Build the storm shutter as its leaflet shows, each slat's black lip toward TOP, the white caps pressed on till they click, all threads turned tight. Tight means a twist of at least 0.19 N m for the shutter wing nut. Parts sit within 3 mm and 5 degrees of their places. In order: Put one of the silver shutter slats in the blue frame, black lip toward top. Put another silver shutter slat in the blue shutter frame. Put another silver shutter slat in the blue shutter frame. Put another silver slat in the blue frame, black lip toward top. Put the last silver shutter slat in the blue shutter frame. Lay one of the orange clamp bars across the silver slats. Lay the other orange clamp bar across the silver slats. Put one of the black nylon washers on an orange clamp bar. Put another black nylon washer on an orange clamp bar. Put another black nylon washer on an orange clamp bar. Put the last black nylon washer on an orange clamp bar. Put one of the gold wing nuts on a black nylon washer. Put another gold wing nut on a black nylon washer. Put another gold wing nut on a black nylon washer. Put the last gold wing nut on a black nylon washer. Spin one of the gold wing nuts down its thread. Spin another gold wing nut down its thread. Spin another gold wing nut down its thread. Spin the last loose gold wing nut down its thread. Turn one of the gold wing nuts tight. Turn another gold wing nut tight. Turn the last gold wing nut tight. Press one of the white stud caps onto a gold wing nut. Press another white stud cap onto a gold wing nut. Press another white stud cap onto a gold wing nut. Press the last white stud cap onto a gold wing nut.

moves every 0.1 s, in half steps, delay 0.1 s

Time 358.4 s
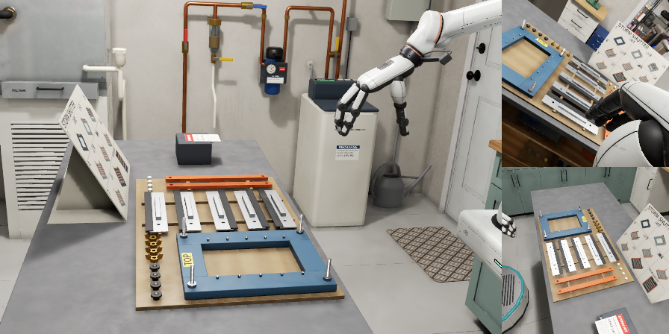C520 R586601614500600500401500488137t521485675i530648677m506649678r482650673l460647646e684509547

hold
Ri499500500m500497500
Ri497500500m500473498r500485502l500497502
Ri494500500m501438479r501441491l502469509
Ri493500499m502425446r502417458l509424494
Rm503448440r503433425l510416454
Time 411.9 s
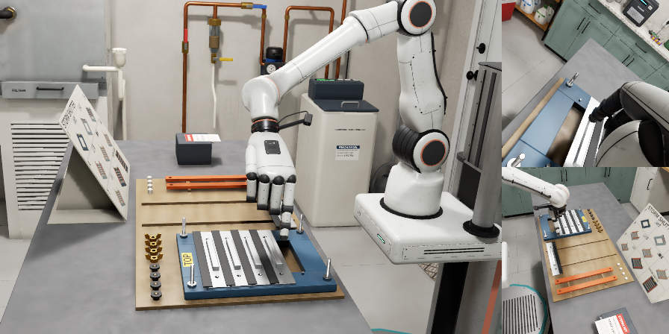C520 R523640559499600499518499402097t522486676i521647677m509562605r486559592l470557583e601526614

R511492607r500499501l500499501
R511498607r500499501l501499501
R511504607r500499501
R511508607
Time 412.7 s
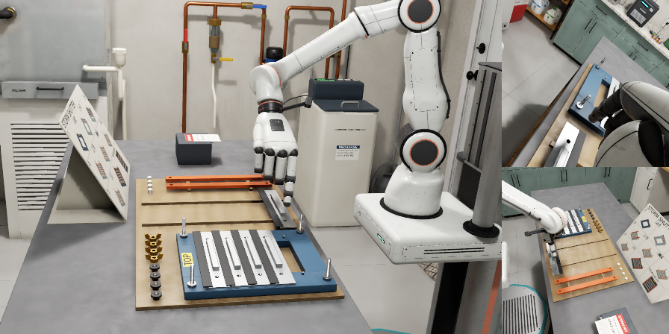C520 R527641601499600498518498402097t522486676i521647677m509562605r486557593l470555584e606525621

R504516533
R502510514
R501504504502500498500
hold
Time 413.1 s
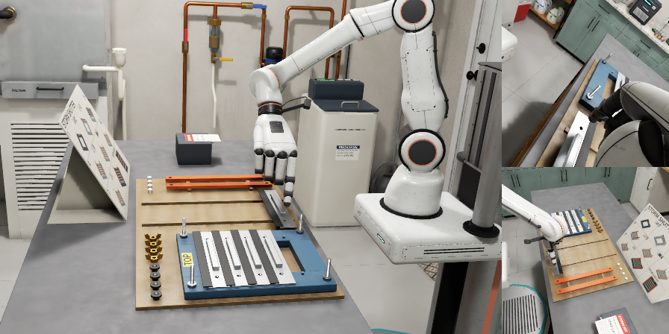C520 R527644607500600499518499402097t522486676i521647677m509562605r486557593l470555584e603525623

R502500500
hold
hold
R500506500
R500514502
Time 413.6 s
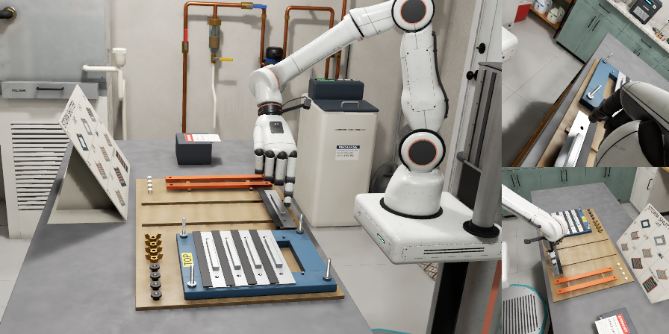C520 R527644607500600500518499402097t522486676i521647677m509562605r486557593l470555584e603525623

R498526502
R498532502
R500530502
R502524502
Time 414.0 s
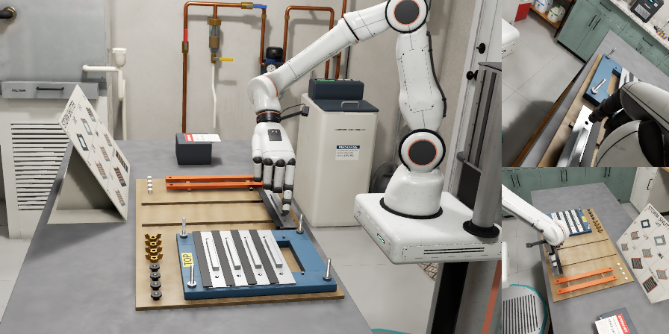C520 R527651608501600500518499402097t522486676i521647677m509562605r486557593l470555584e599526624

R502516500
R502508500
R502502500
hold
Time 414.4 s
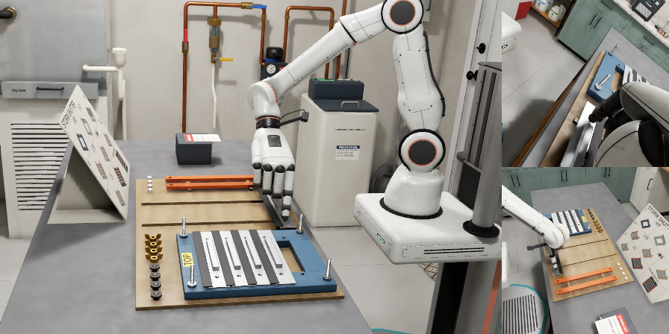C520 R527654608500600500518500402097t522486676i521647677m509562605r486557593l470555584e597527624

hold
Rt500508501i500495501
Rt500514501i500489501
Rt500514501i500488501
R500500500i500488500
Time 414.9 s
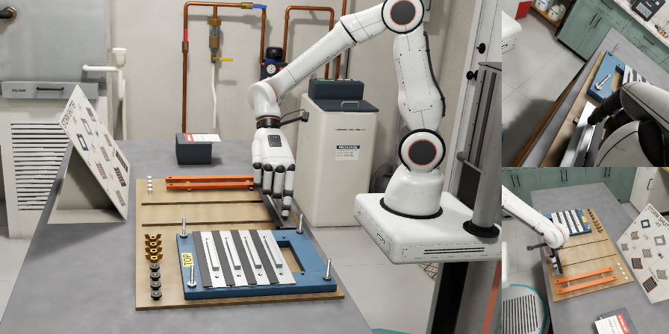C520 R527653608500600500518500402083t522496676i521638678m509562605r486557593l470555584e597527624

Rt500503501i500496501
Rt500512502i500489502m500500497r500500497l500501498
Rt500520502i501481503m500499495r500500496l501500496
Rt500523502i501478503r500500496l501501496
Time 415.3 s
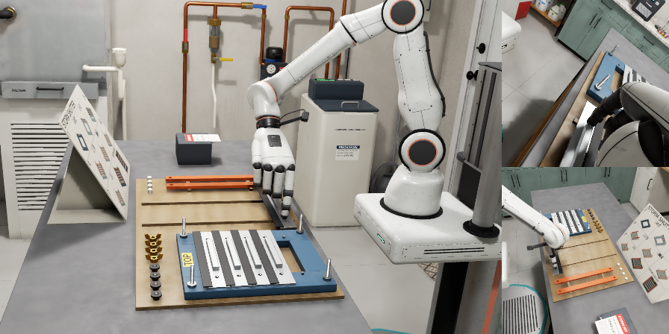C520 R527653608500600500518500402082t522496677i522636678m509562602r486557591l470556582e597527624

Ri501478502m500500495r500500496l501501496
Rm500500495r500500496l501501496
Rm500500496r500501496
Rm500500496r500501496l500501497
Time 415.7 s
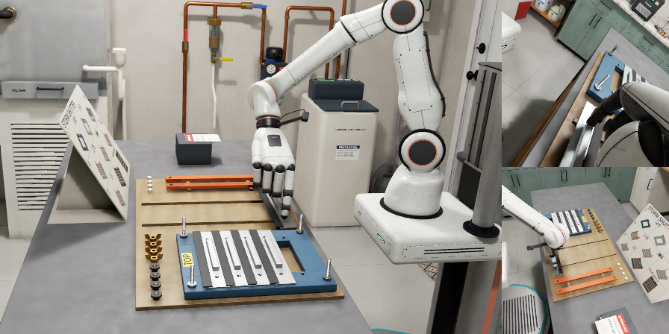C520 R527653608500600499518499402081t522496677i522636678m509561596r486557586l470557577e597527624

Rm500500496r500501496l500501497
R500498500m500500496r500501496l500501497
R500488500m500501497l500501497
R496474487i500479502m500502498r499502498
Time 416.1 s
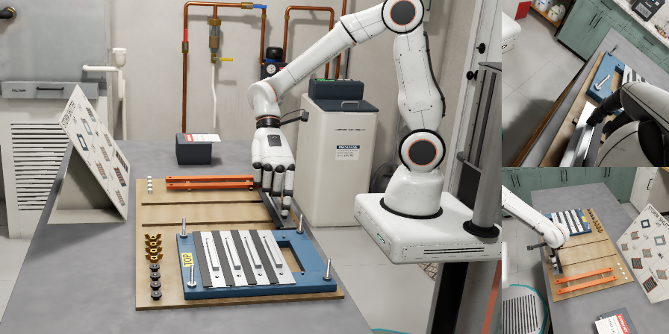C520 R527653608500600499518499402081t522496677i522635678m509562591r486558581l470558573e598527624

R490462468
R481460445m500502499r499502499l500501500
R474464422
R473468405
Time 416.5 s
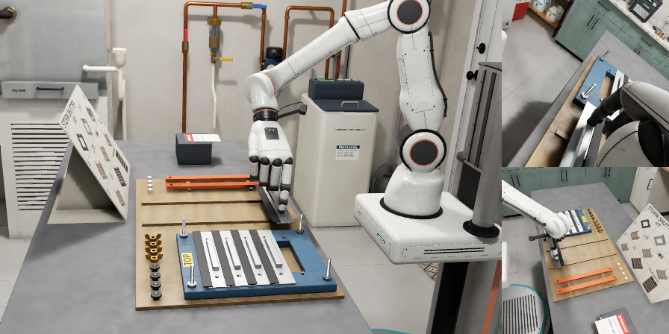C520 R523646599500600500518500402082t522496677i521635678m509564589r486560580l469559572e600526622

R476472400
R484478399
R492484396
R500488395
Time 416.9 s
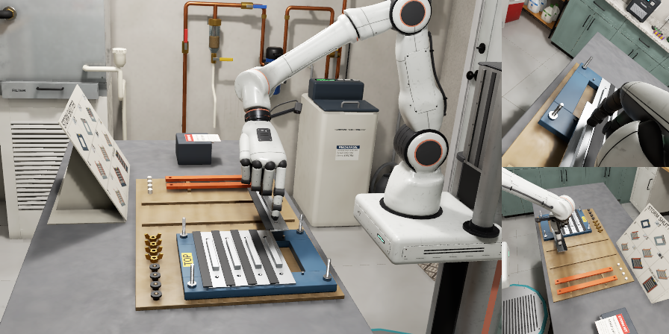C520 R519641573501600501518501402083t522496677i521635678m509564589r485561580l469560572e598526616

R513494395
R524500396
R538504402
R547508412
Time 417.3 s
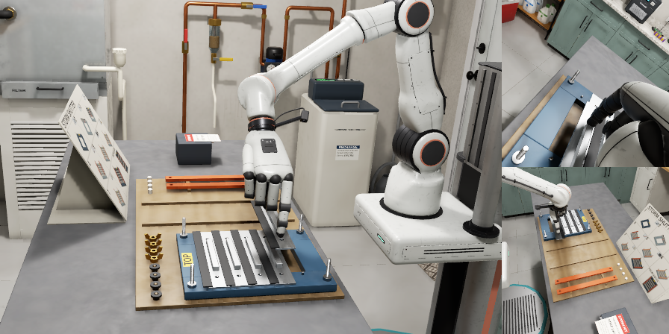C520 R524641550501600501518501402083t522496677i521635678m509564589r485561580l469560572e598527611

R548512428
R541514449
R526512473
R512506489
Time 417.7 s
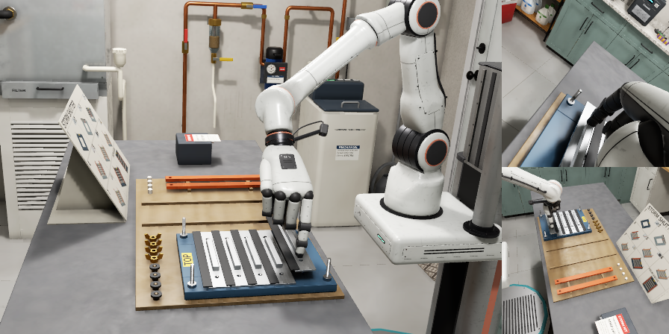C520 R532644538500600501518501402083t522496677i521635678m509564589r485561580l469560572e601526609

R504502499
hold
hold
hold
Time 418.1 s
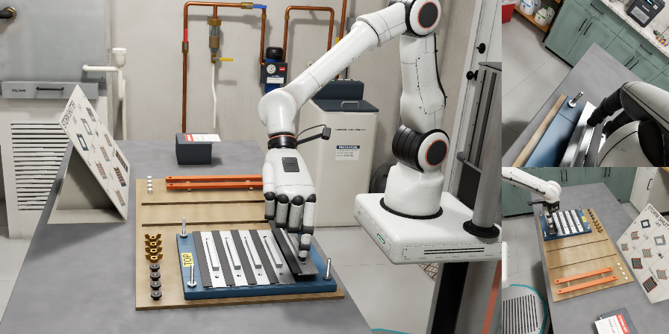C520 R532645537500600500518500402083t522496677i521635678m509564589r485561580l469560572e601526609

hold
R502502502
R500506502
R500512502
R500512502500500498500
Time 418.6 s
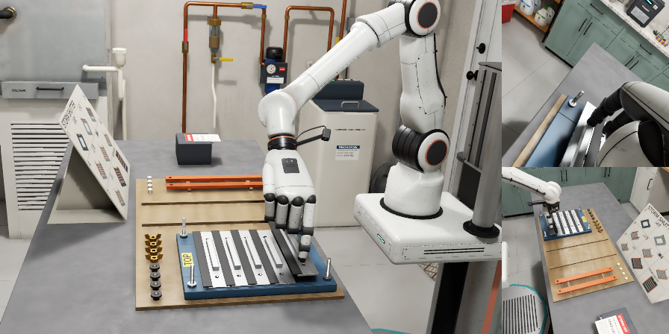C520 R532646537500600500518500402083t522496677i521635678m509564589r485561580l469560572e600526609

R500512502
R500510502
R504506503
R504502503
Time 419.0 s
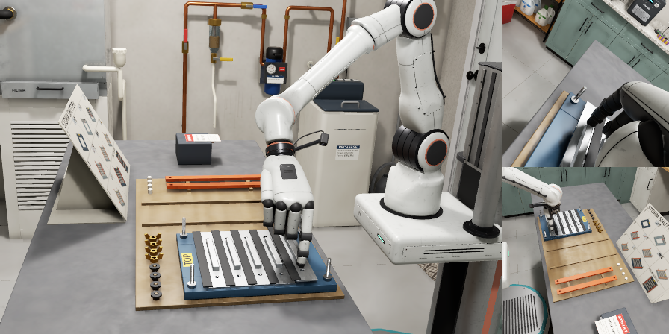C520 R532649537502600500518500402083t522496677i521635678m509564589r485561580l469560572e598527608

R502502500
R502504500
hold
R500498502
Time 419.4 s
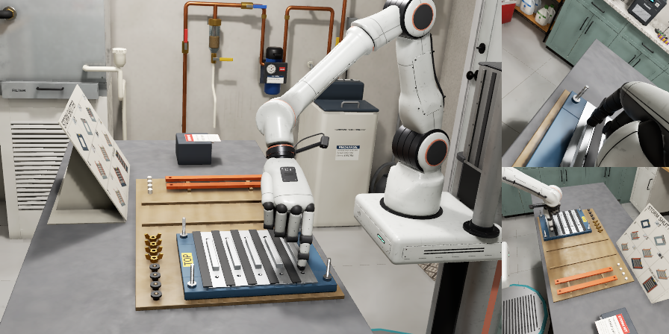C520 R532650537501600500518500402083t522496677i521635678m509564589r485561580l469560572e597527607

hold
R498498502
hold
hold
